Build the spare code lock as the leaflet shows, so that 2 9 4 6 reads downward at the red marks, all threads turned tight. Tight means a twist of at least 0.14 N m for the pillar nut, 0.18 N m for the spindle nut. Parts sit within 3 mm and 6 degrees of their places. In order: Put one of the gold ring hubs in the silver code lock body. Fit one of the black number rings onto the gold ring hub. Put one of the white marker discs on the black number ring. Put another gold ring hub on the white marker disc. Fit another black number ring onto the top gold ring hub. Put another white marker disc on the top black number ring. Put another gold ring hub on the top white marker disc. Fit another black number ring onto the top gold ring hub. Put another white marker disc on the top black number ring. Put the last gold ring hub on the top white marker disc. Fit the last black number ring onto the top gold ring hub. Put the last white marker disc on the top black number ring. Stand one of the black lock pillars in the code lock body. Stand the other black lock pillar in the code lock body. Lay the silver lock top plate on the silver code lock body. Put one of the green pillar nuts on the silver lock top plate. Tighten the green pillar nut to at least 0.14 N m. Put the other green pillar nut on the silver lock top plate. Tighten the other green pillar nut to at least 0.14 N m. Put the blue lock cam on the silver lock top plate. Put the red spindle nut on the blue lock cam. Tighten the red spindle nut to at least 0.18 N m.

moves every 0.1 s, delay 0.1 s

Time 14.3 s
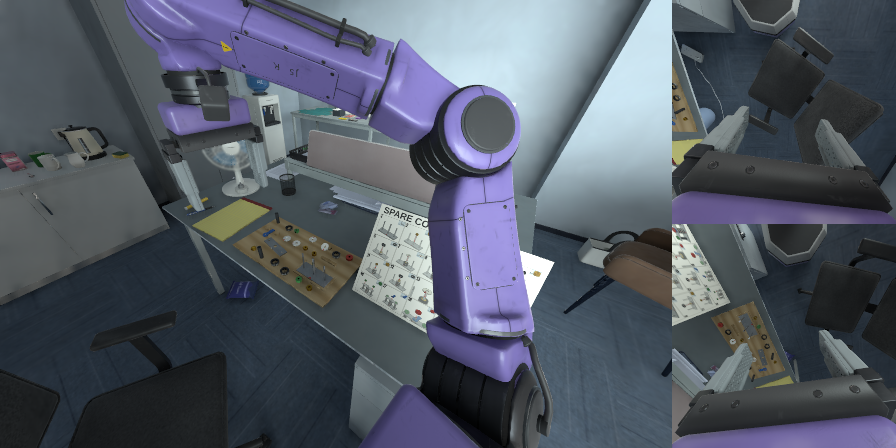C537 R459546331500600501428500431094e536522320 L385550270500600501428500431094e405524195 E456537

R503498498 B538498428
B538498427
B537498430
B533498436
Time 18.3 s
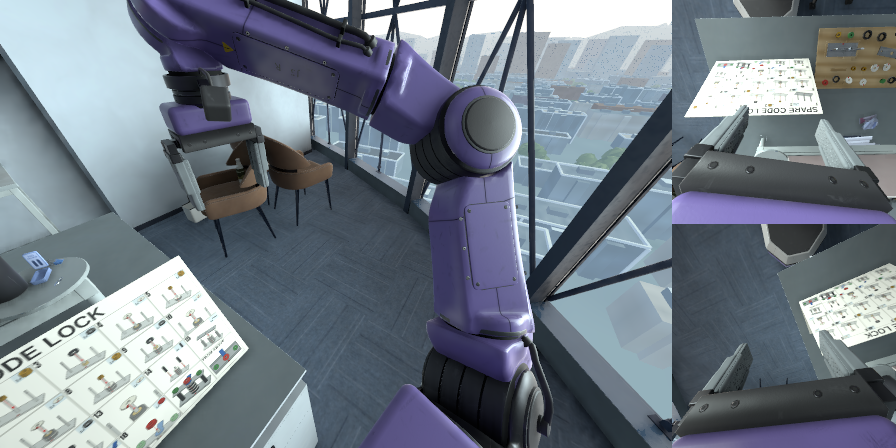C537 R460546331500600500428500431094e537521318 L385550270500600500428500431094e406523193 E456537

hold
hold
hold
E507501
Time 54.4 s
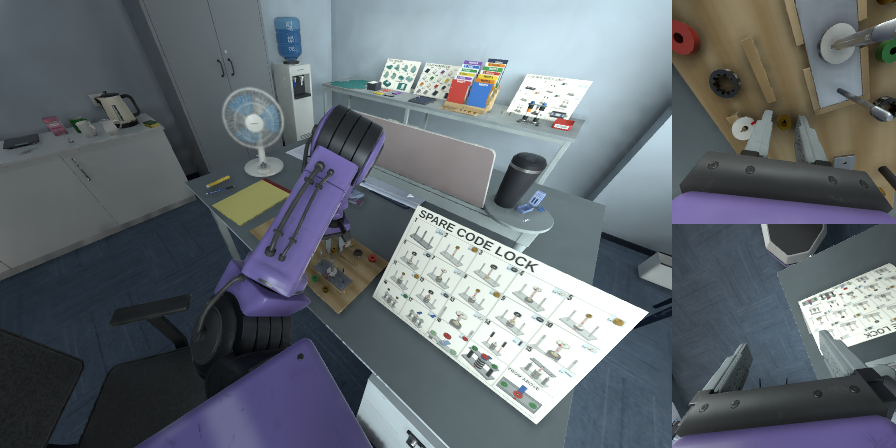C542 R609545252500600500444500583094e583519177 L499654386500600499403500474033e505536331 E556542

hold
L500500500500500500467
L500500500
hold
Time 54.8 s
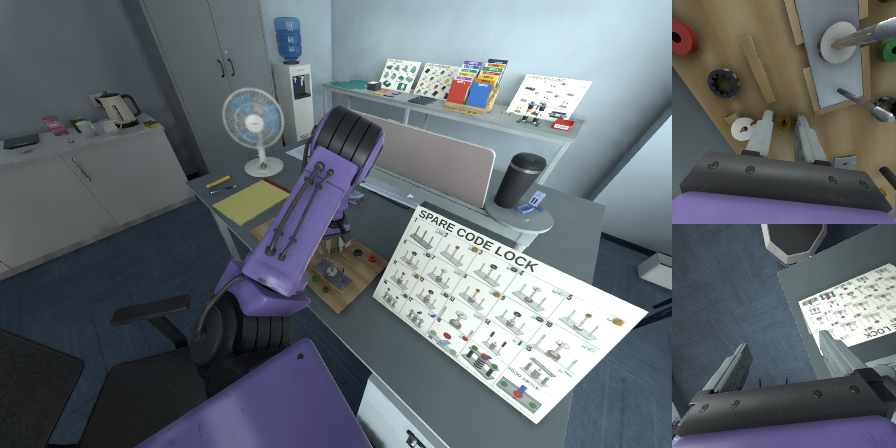C542 R609545252500600500444500583094e583519177 L499654386500600500403500474018e505536332 E556542

hold
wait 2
L500491500
L500482500500497500500
L500474499500483500500
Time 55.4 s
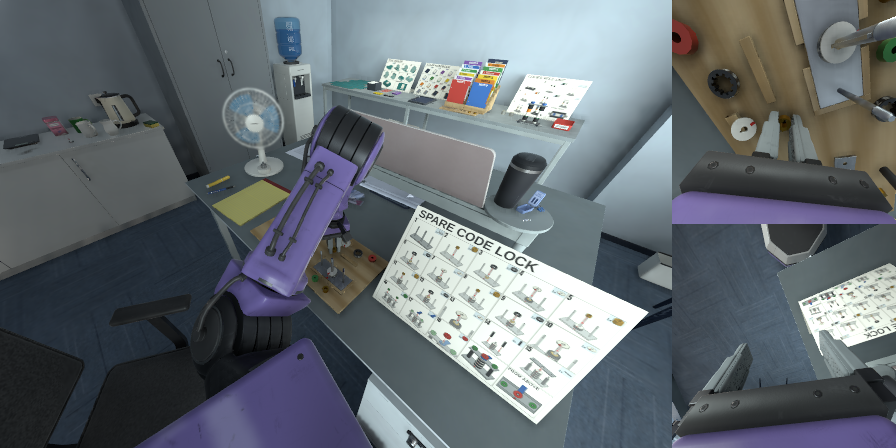C542 R609545252500600500444500583094e583519177 L499654386500600500403500474018e505535331 E556542

L500471497500467500500
L500470495500457500500
L500471493500454500500
L499473489500453500500e515492475
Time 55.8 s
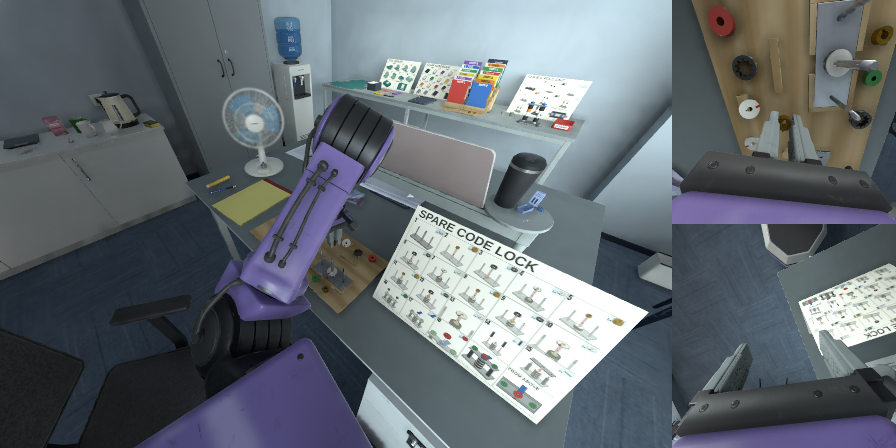C542 R609545252500600500444500583094e583519177 L499643386500600500417500444018e507531325 E556542

L499475485500453500500
L499477481500453500500
L499479478499454500500
L499483475499453500500
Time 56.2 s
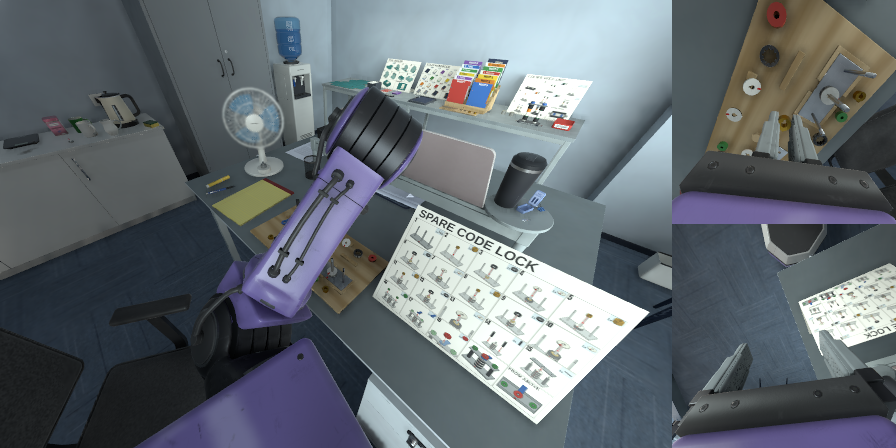C542 R609544252500600500444500583094e583519177 L499634381500600501463501407018e512527315 E556542

L499487473499453500500e513496471
L499491472500453500500e514498471
L498493472500454500500e508496473
L499495474499459500500e498490479
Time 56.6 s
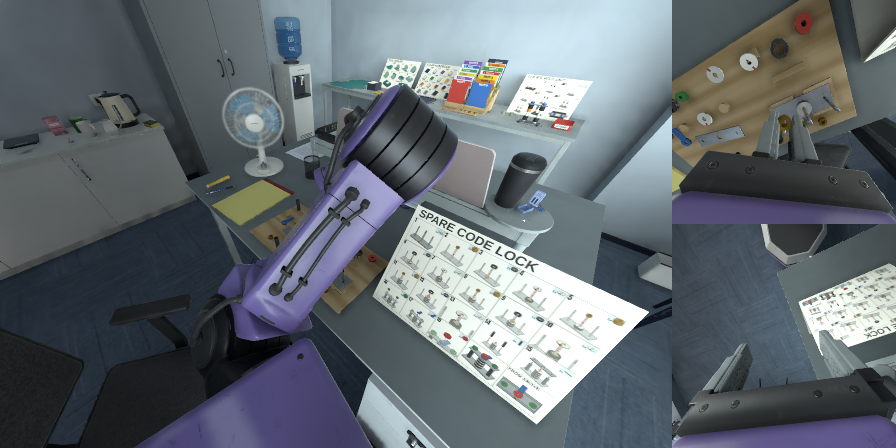C542 R609544252500600500444500583094e583519177 L499628371500600500522500402018e517525304 E556542

L499497477499465500500e491487485
L499499483499473500500e492490489
L499500488500481500500e493493492
L499500493500489500500e496496496
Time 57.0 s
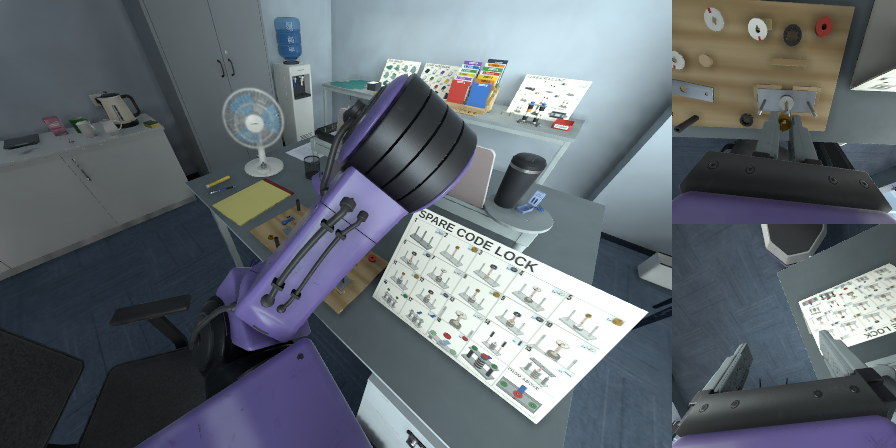C542 R609545252500600500444500583094e584519177 L498627363500600500564500423018e515522298 E556542

Le497497498
hold
hold
hold
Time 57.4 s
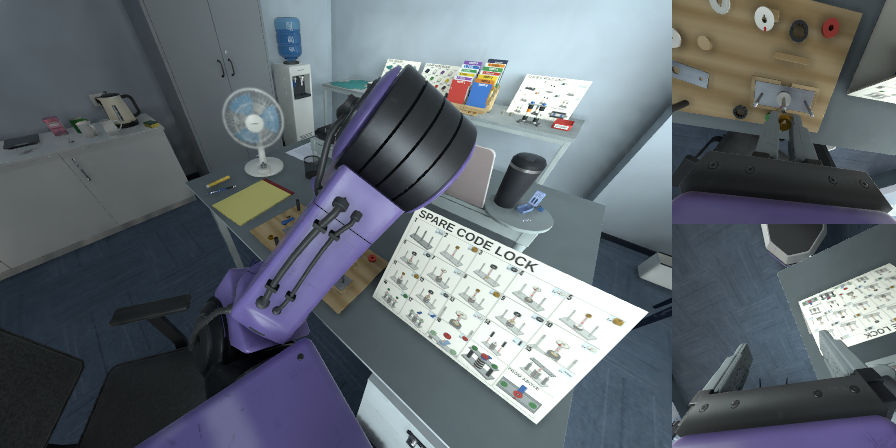C542 R609544252500600500444500583094e583519177 L498627361500600500571500430018e514520297 E556542

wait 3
L500514500500501500500
L500526500
L500529500500501500500
L500521501
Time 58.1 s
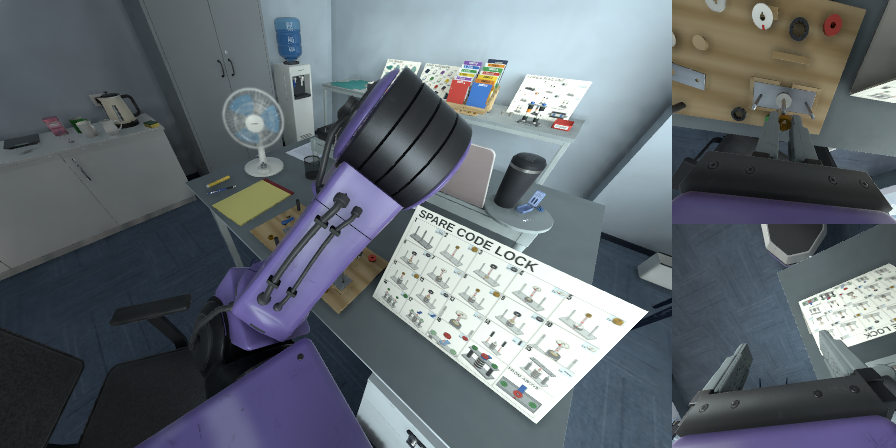C542 R609544252500600500444500583094e583519178 L498631361500600500570500429018e514521300 E556542

L500513500
L500508499
hold
L500502500
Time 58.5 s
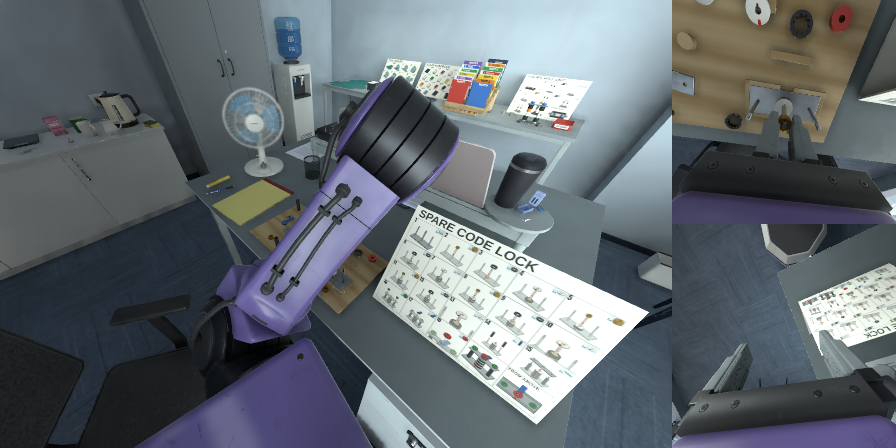C542 R609544252500600500444500583094e583519177 L498638361500600500570500429018e515523304 E556542

hold
hold
hold
L500513500
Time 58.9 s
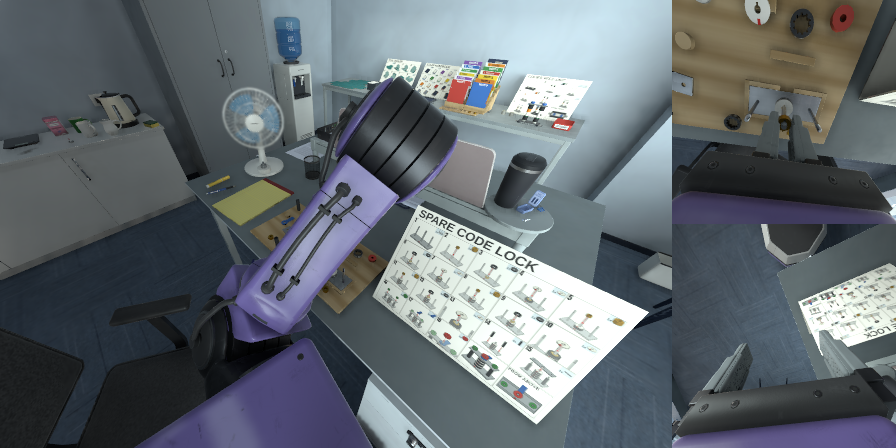C542 R609544252500600500444500583094e583519177 L498638361500600500570500429018e515523304 E556542

L500526500
L500530500
L499523500
L500514500
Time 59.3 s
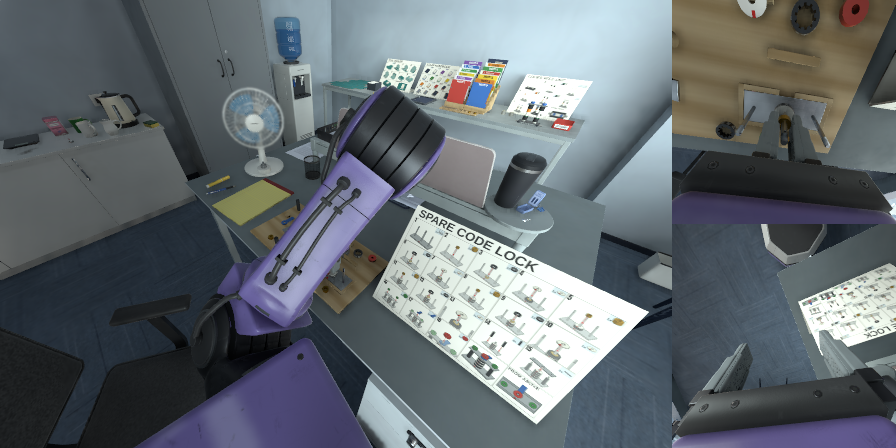C542 R609544252500600500444500583094e583519177 L498647361500600500570500429018e515527311 E556542

L500508499
hold
L500502500500500500510
L500500500500500500508
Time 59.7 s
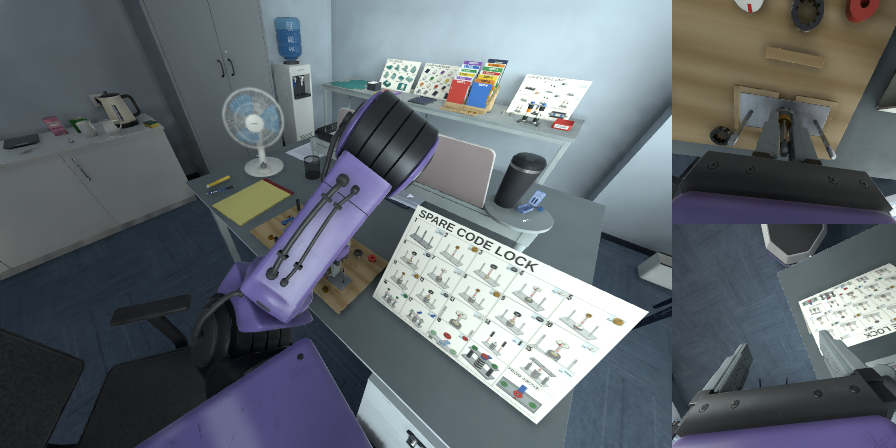C542 R609544252500600500444500583094e583519177 L498649361500600500570500429028e515528313 E556542

hold
hold
hold
hold
L500477500e503492482
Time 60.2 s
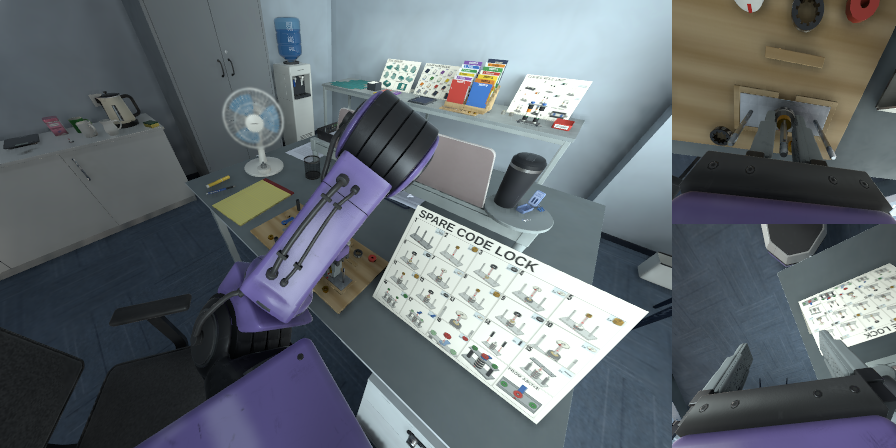C542 R609544252500600500444500583094e583519177 L498649361500600500570500429026e515528313 E556542

L498454501500501500520e501483466
L490440503500503500500
L478446505500506500500
L462467510499508500500
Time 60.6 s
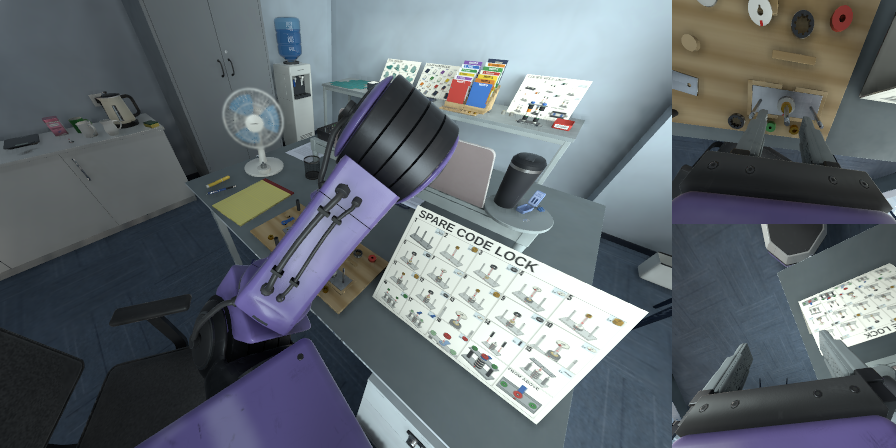C542 R609545252500600500444500583094e583519178 L496634362500600501568500427046e514523304 E556542

L450490514499508500500
L447516515499508501500
L453532513500508501500
L467541508500508501500
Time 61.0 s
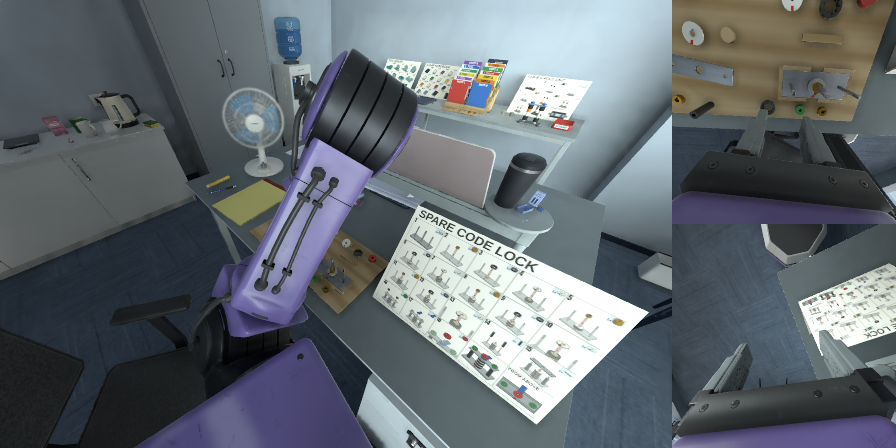C542 R609545252500600500444500583094e584519177 L480632366501600500561500420046e506519308 E556542

L481540505500507500500
L491534502500505500500
L496526501501503500500
L499515500501502501500
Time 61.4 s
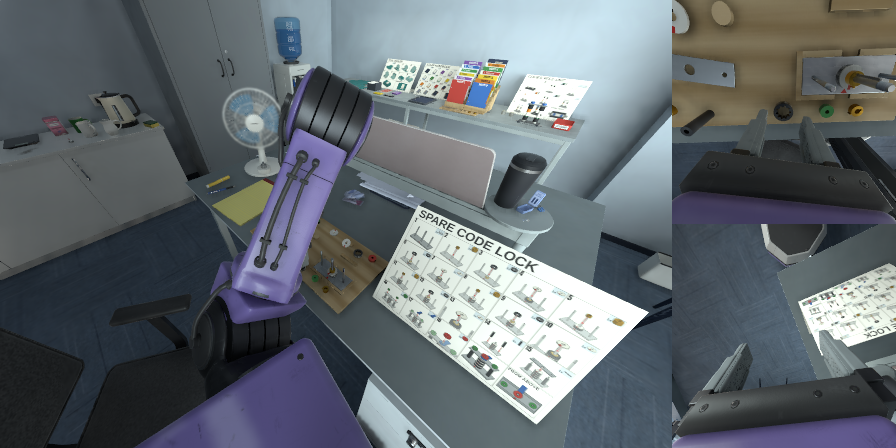C542 R609545252500600500444500583094e584519177 L472646368501600499554499416046e499524323 E556542

hold
hold
hold
hold
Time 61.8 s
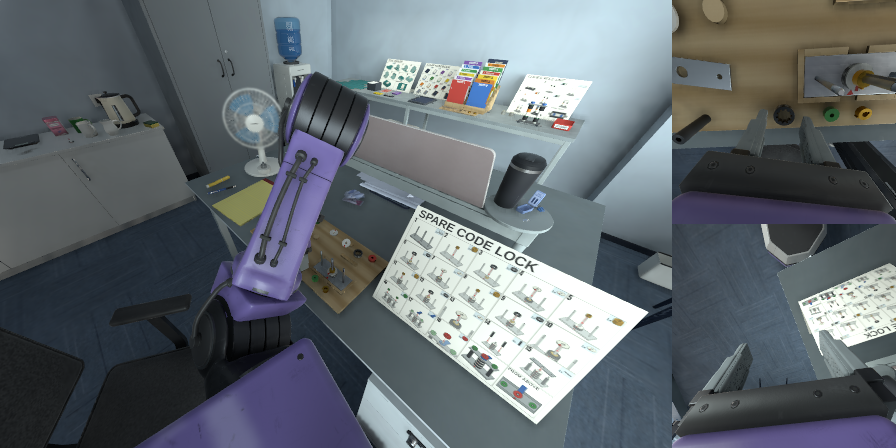C542 R609545252500600500444500583094e583519177 L472648368500600500553500415046e498525326 E556542

L500510500
L500519500
L500519499
L499511500
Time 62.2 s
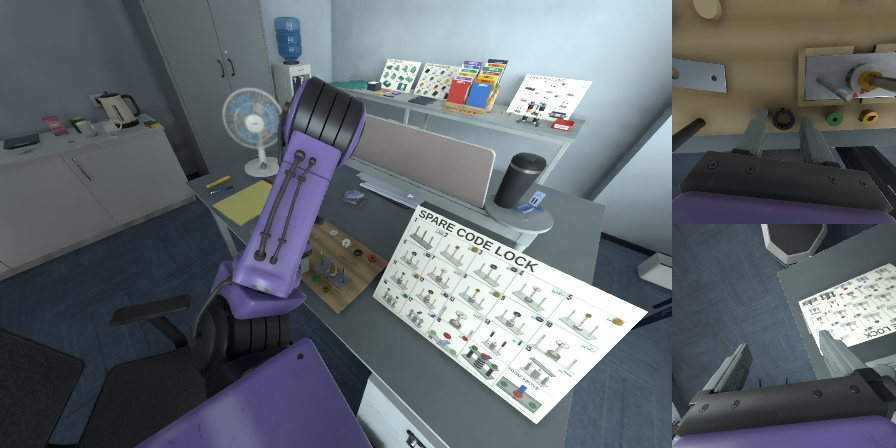C542 R609545252500600500444500583094e583519177 L472652368500600500553500415046e497527328 E556542

L500504500
hold
hold
L500500500500500500460
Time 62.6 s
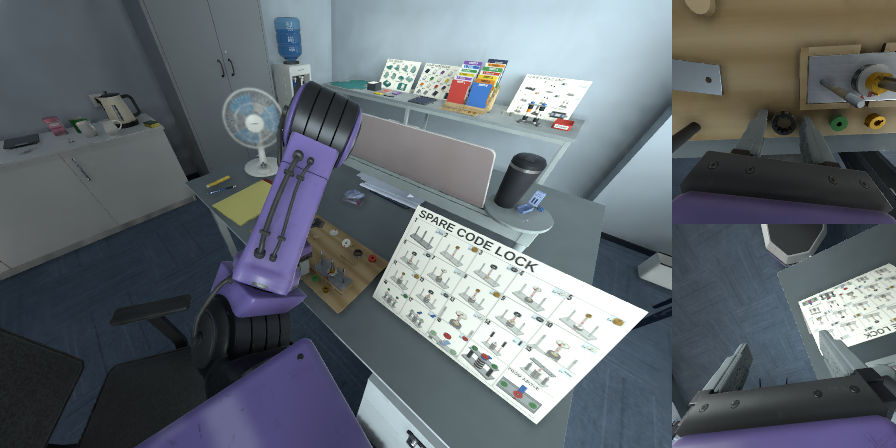C542 R609545252500600500444500583094e583519177 L472654368500600500553500415046e496528330 E556542

L500500500500500500460
L500500500500500500460
L500500500500500500490
L500500500500500500490
L500500500500500500490
hold
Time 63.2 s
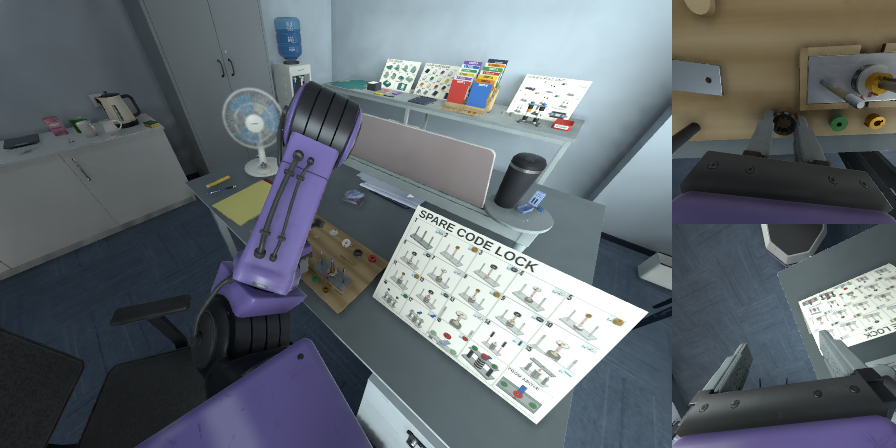C542 R609545252500600500444500583094e583519177 L472654368500600500553500415030e496528330 E556542

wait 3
L500476500e508489483
L501453499e514479466
L510440497500506500500e517474453
L522446493500513500500e517478453
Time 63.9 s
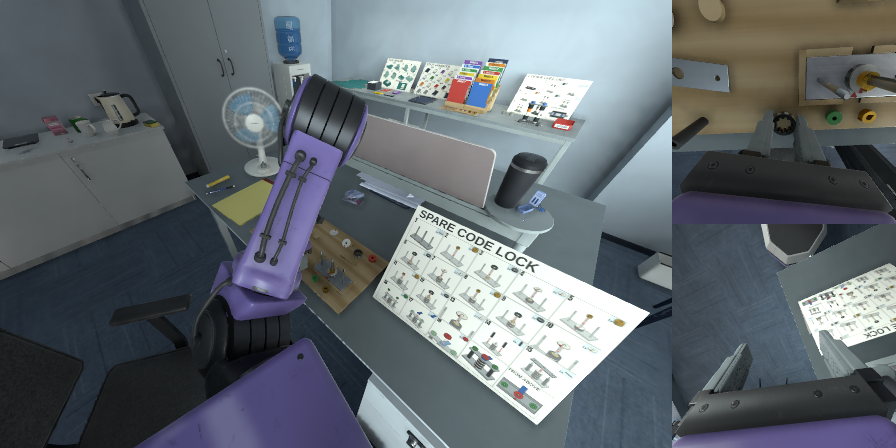C542 R609545252500600500444500583094e584519177 L472647368500600500553500415030e499525324 E556542

L537460490499518500500e517484455
L546474488499519500500e517490459
L548486488499517500500e515496467
L543492489500514499500e512498475
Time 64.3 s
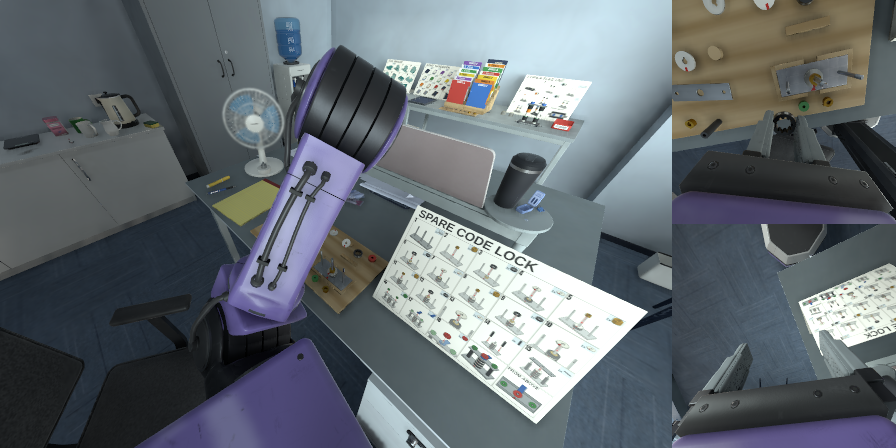C542 R609545252500600500444500583094e583519178 L484631365500600500536500407030e505518308 E556542

L534496491500511499500
L525498493500508499500
L514500496
hold
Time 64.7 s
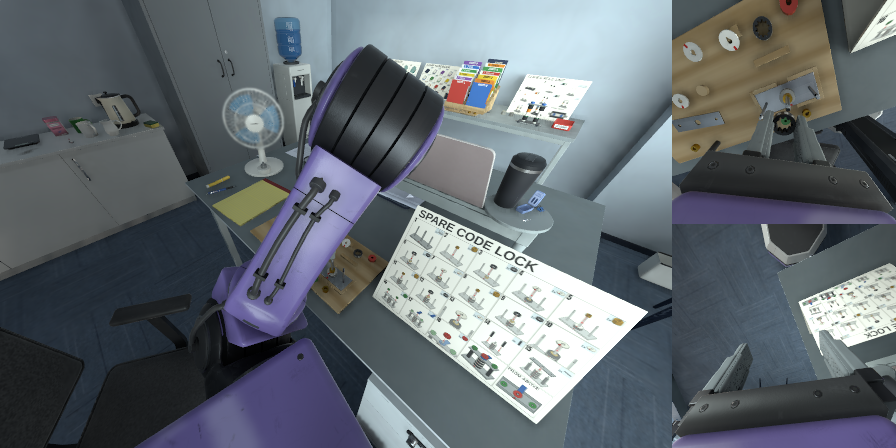C542 R609545252500600500444500583094e583519178 L497629361500600500522500402030e509518300 E556542

L501500500500501500500
hold
hold
hold
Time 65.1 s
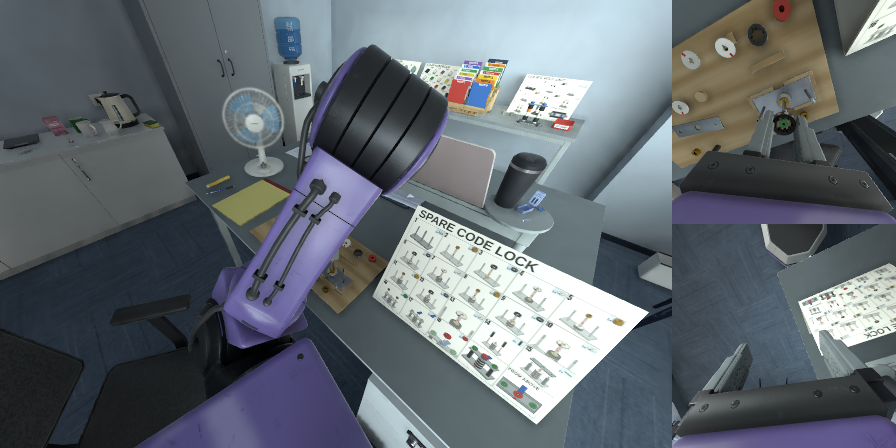C542 R609545252500600500444500583094e583519177 L498629361500600500520500402030e509518299 E556542

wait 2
L500514500
L500529499500501500500
L500540499
L500539500
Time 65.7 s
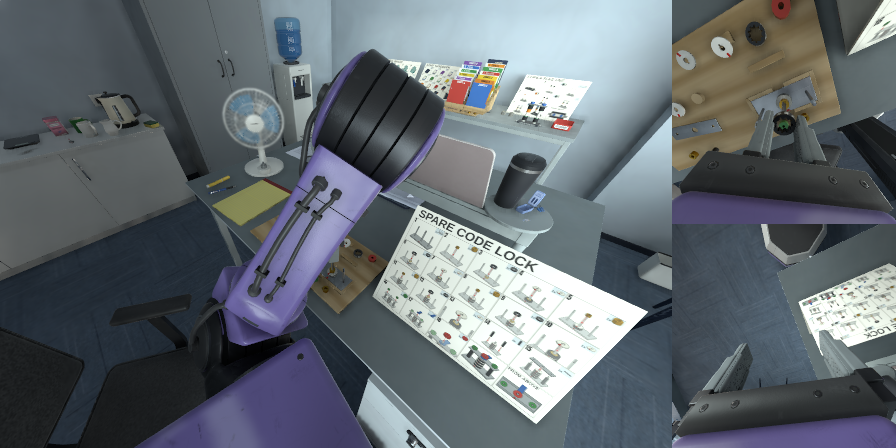C542 R609545252500600500444500583094e583519178 L498633361500600500519500402030e510519303 E556542

L500531500
L500522500
L500513499
L500508499
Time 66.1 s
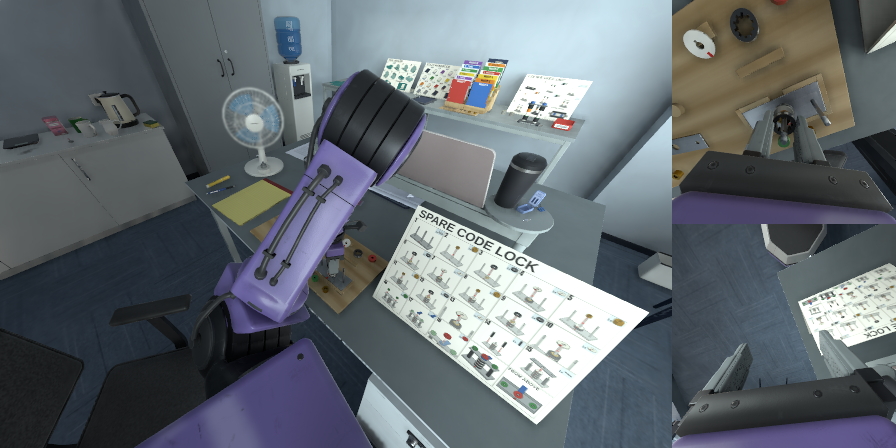C542 R609545252500600500444500583094e583519177 L498646361500600500519500402030e510524313 E556542

hold
L500502500
hold
hold
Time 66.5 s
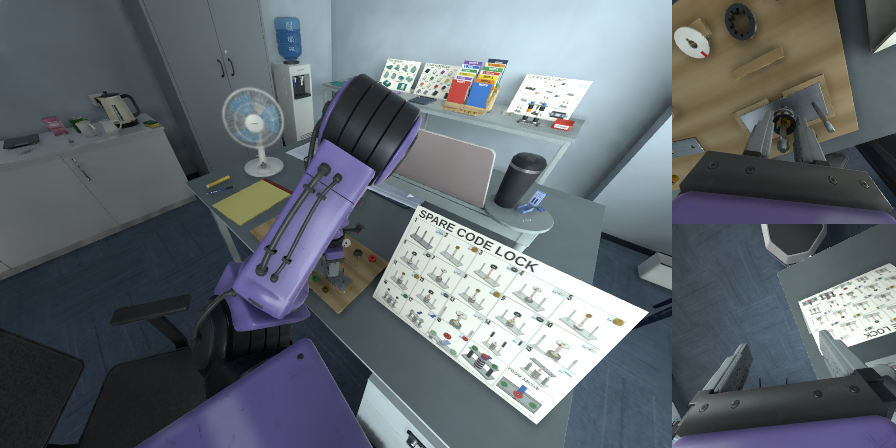C542 R609545252500600500444500583094e583519177 L498648361500600500519500402030e510524314 E556542

hold
L500501500
L500502500500501500500
L500504500
L500505500
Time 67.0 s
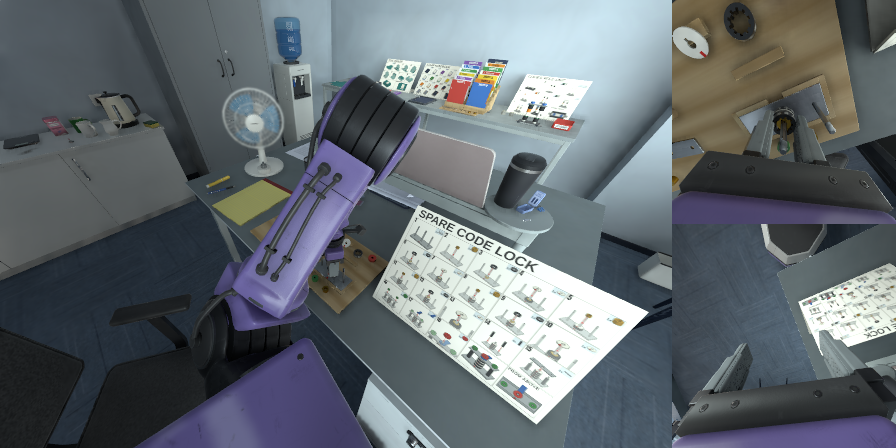C542 R609545252500600500444500583094e583519177 L498649361500600500518500402030e510524314 E556542

L500504500
L500502500500500500510
L500500500500500500509
hold
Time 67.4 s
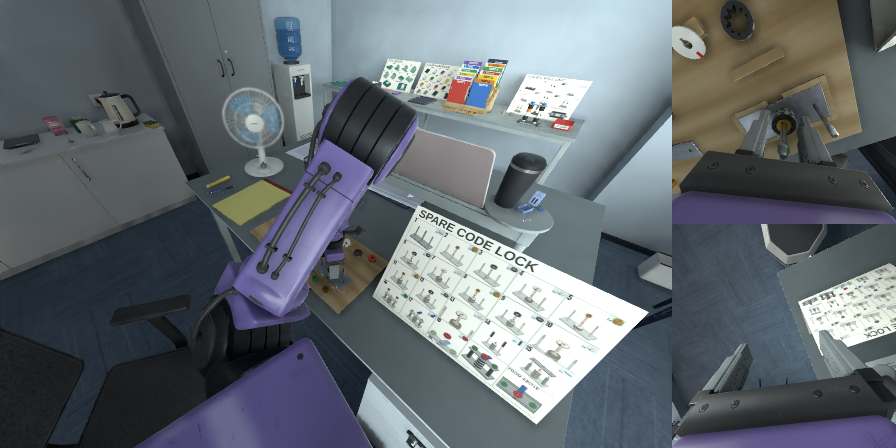C542 R609545252500600500444500583094e583519177 L498650361500600500518500402040e510525315 E556542

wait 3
L500476500
L499454502500501500507
L494442512500504500500
L487449524500508500500
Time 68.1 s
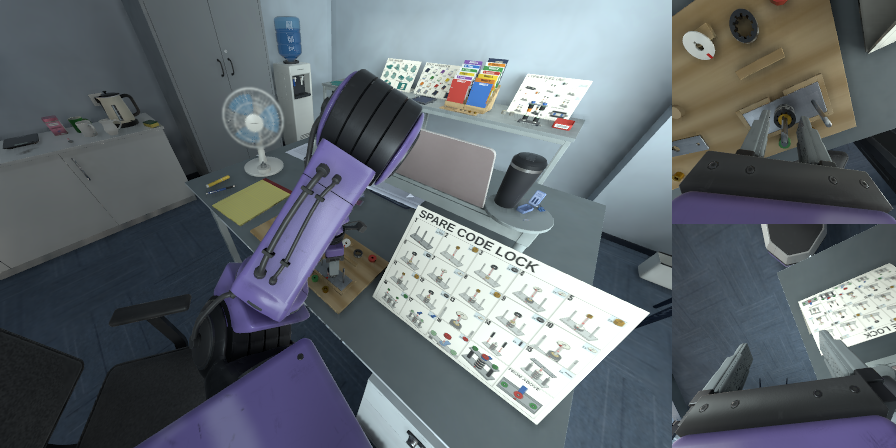C542 R609545252500600500444500583094e583519177 L498643361500600500517500402039e509522309 E556542

L479466541499511500500e487497512
L474482553499512500500e485506531
L470495559499512500500
L470501559500512500500
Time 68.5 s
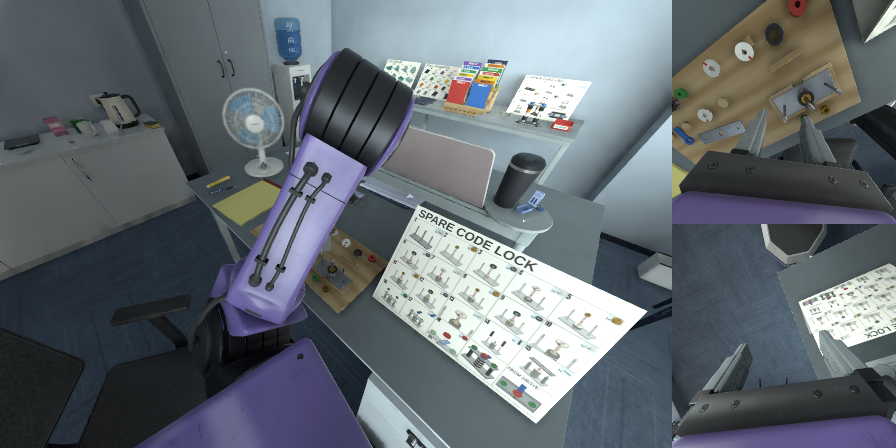C542 R609544252500600500444500583094e583519178 L492628374500600500506500400046e505519311 E556542

L470506558501513500500
L470511557501513501500
L472520555501512501500
L474528551501511500500
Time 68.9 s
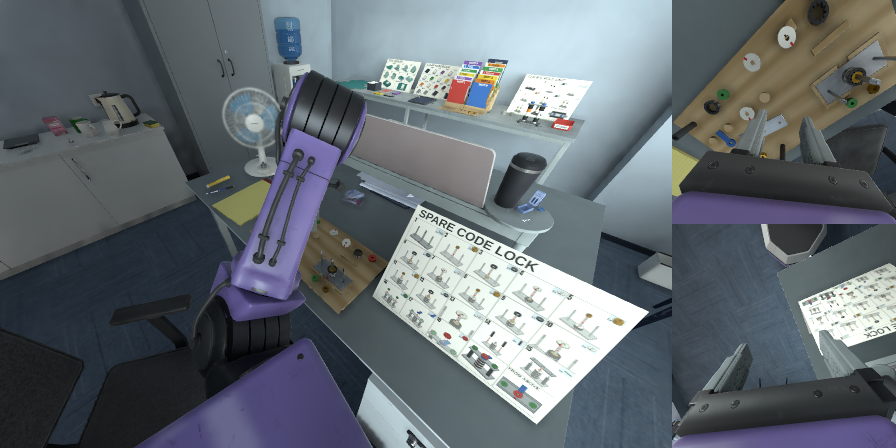C542 R609544252500600500444500583094e583519178 L482629395500600499489499401046e496526328 E556542

L480535540501511500500
L486536527501509500500
L493532514501507500500
L497525506501505500500
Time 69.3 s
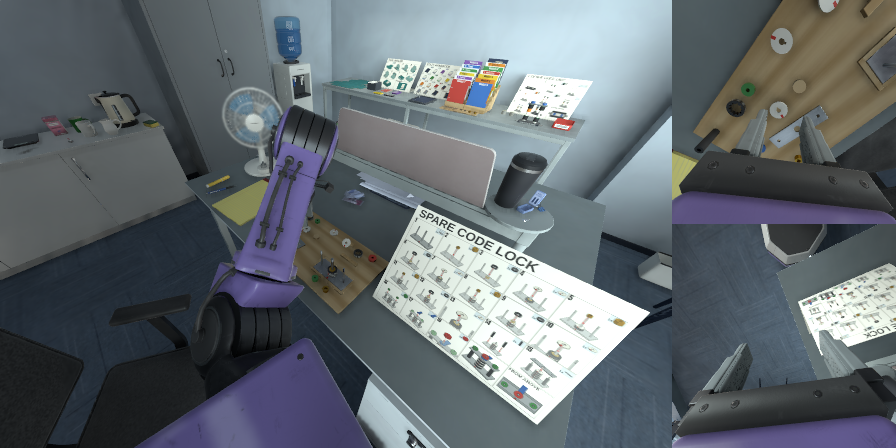C542 R609544252500600500444500583094e584519177 L474641410500600499476499403046e489539342 E556542

L500515502
hold
hold
L500500500
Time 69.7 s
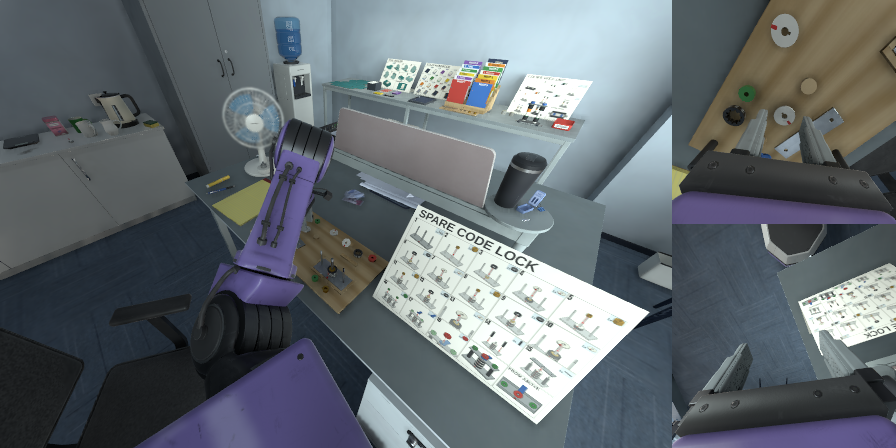C542 R609544252500600500444500583094e583519177 L473648412500600499472499404046e487544345 E556542

hold
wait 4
L500506499
L500511499
L500513499
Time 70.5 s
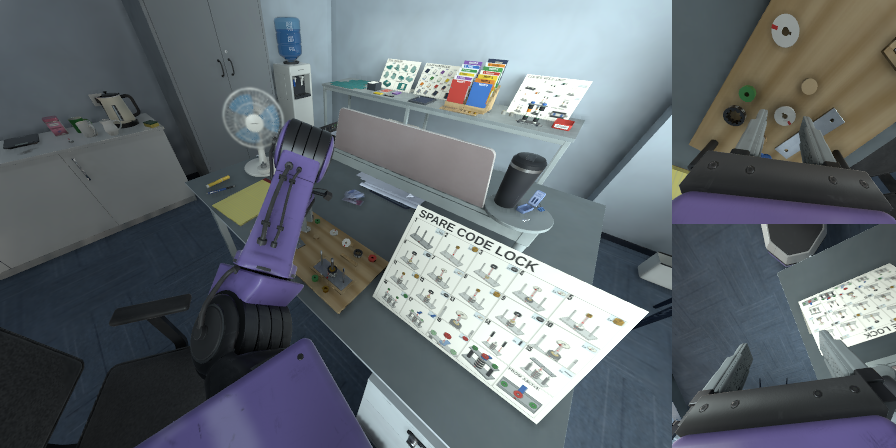C542 R609544252500600500444500583094e583519177 L473649412500600500472500404046e487545346 E556542

L500510500
L500506500501501500500
L500503499
L500501499
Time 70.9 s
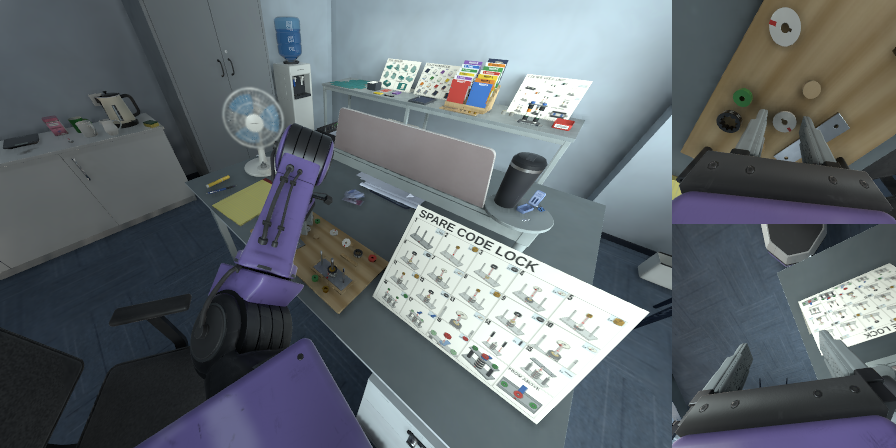C542 R609544252500600500444500583094e583519177 L473652412500600500472500404046e487546346 E556542

hold
hold
L500500500500500500460
L500500500500500500460
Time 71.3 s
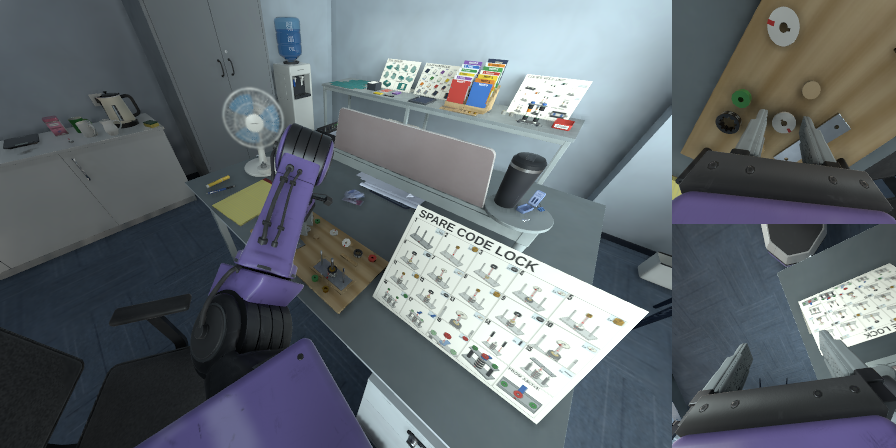C542 R609544252500600500444500583094e583519177 L473653412500600500471500404041e487546346 E556542

L500500500500500500470
hold
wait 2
L500476500
L500453498500499500500
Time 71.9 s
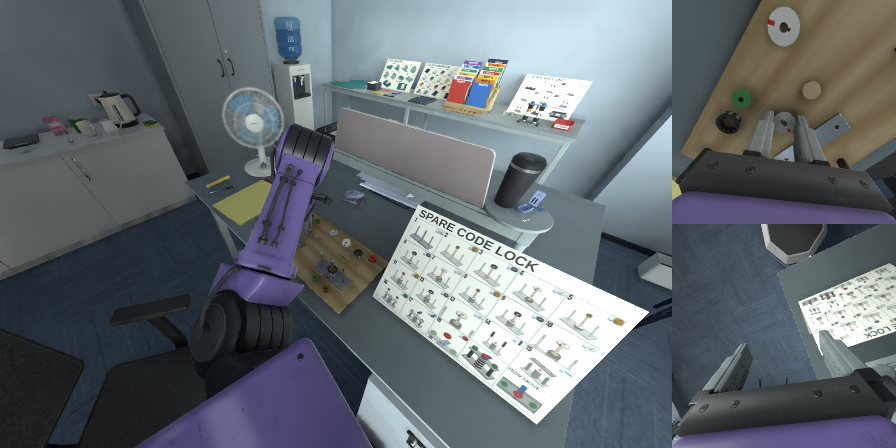C542 R609544252500600500444500583094e583519177 L473652412500600500471500404030e487546346 E556542

L504440492500496500500e508464477
L508445481499493500500e513465473
L515457470499492500500
L520469460499491500500
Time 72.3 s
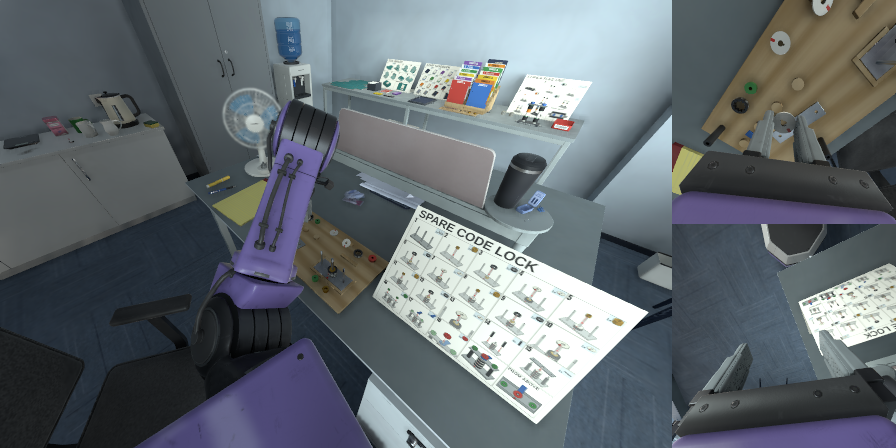C542 R609545252500600500444500583094e584520178 L475633408500600501476501403030e489536340 E556542

L524481453499491500500
L525487449499491500500
L526493447499491500500
L526496447499491500500
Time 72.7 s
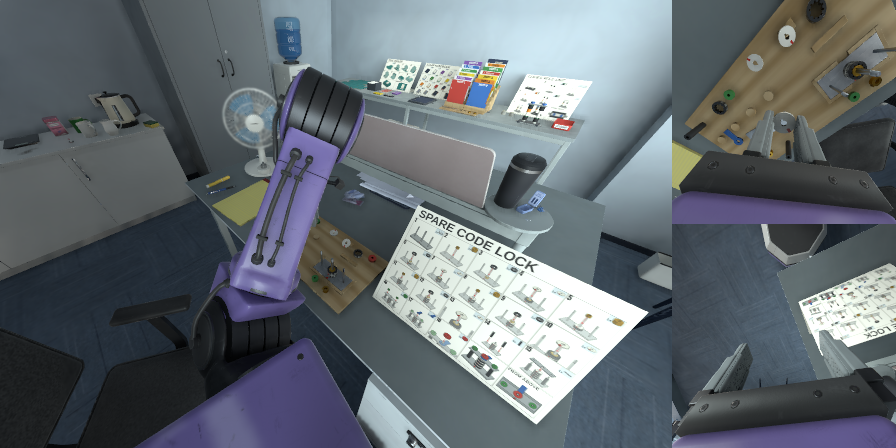C542 R609545252500600500444500583094e583519177 L483626391500600501487501401030e497524325 E556542

L526499447499490500500
L526499448499491500500
L523500453499492500500
L520500460499493500500e513495465
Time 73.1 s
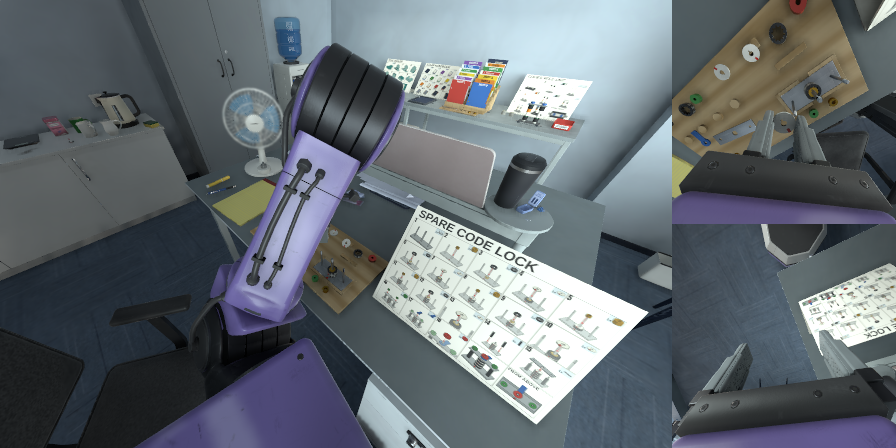C542 R609545252500600500444500583094e583519177 L493625372500600501499501400030e503518310 E556542

L515500470499494500500e510498473
L511500478e507499480
L506500487
L502500494500499499500
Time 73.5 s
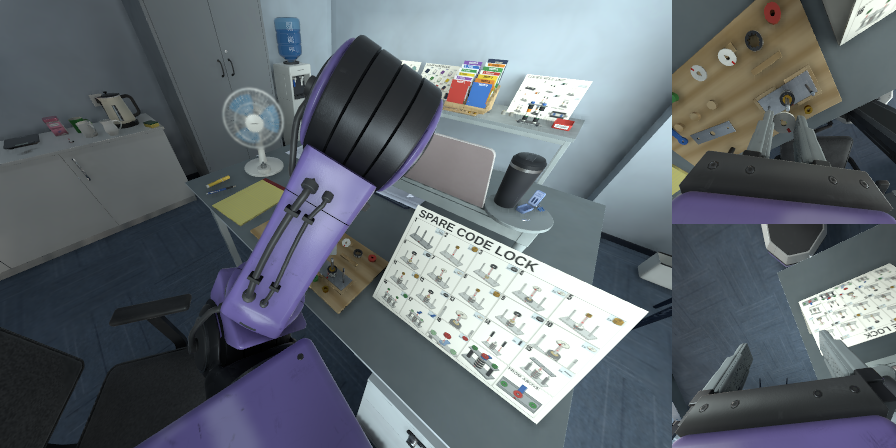C542 R609544252500600500444500583094e583519177 L498625361500600500505500400030e507516298 E556542

hold
hold
hold
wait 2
L500500500
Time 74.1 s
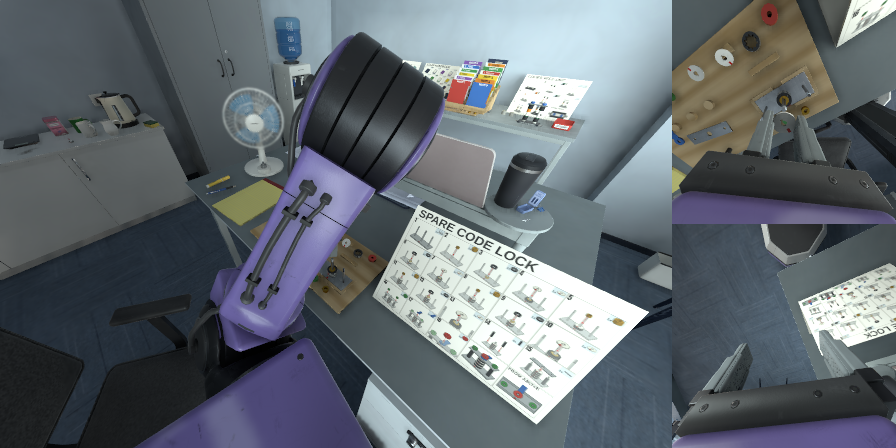C542 R609544252500600500444500583094e583519177 L498625361500600500506500400030e507516297 E556542

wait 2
L500509500
L500518500500501500500
L500525500
L500526500500501500500
L500523500
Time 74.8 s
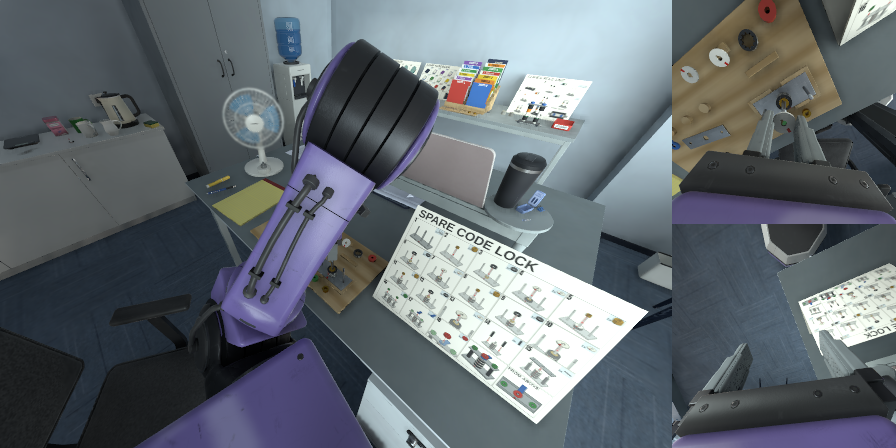C542 R609544252500600500444500583094e583519177 L498632361500600500505500400030e508518303 E556542

L500518500
L501512499
L501508500
L500504500
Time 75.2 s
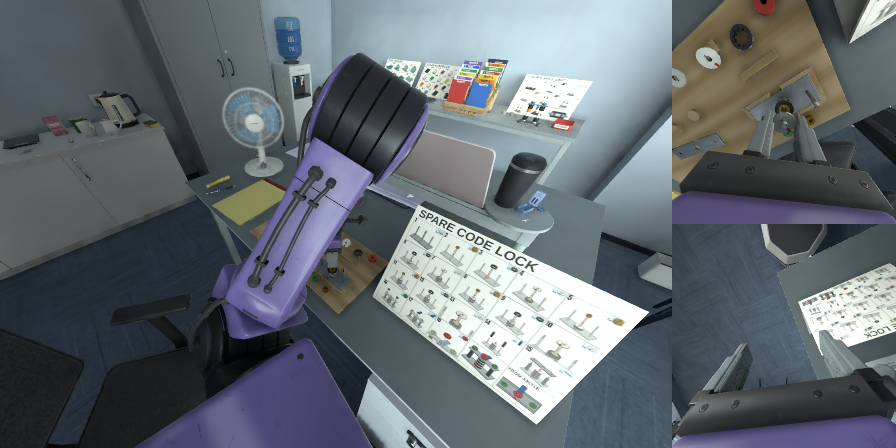C542 R609544252500600500444500583094e583519177 L498638361500600500505500400030e508520307 E556542

hold
hold
hold
hold
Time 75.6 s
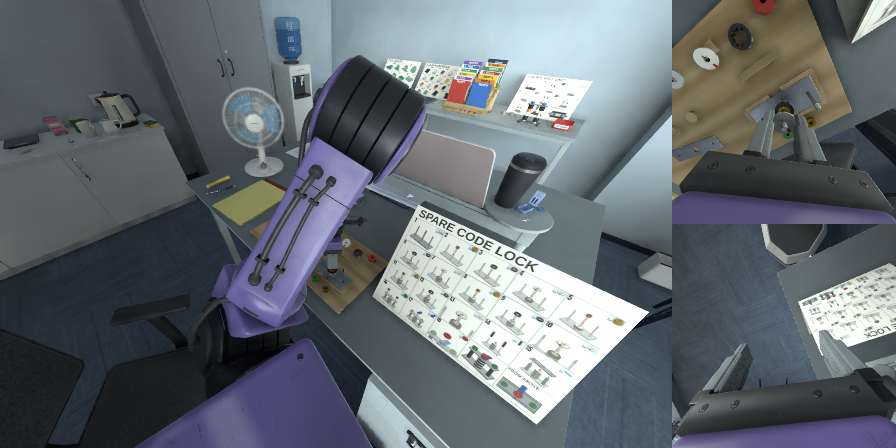C542 R609544252500600500444500583094e583519177 L498639361500600500505500400030e508520307 E556542

hold
hold
L500509500
L500518500
L500522500
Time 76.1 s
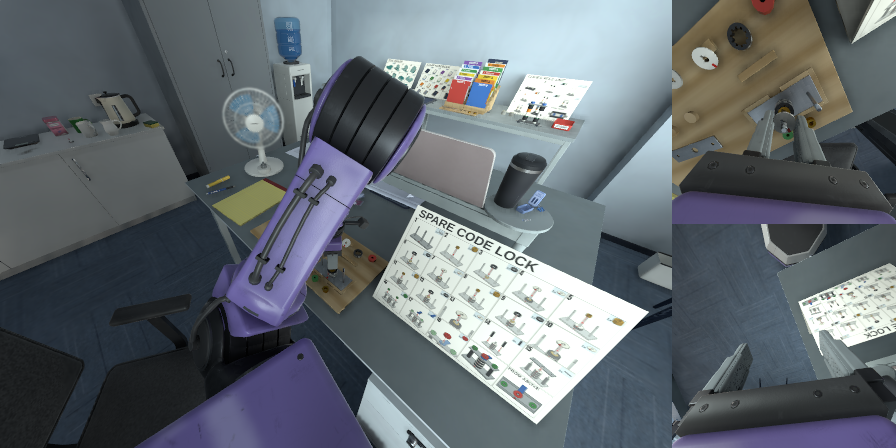C542 R609544252500600500444500583094e583519178 L498641361500600500505500400030e508520308 E556542

L500518500
L500512500
L500508499
hold
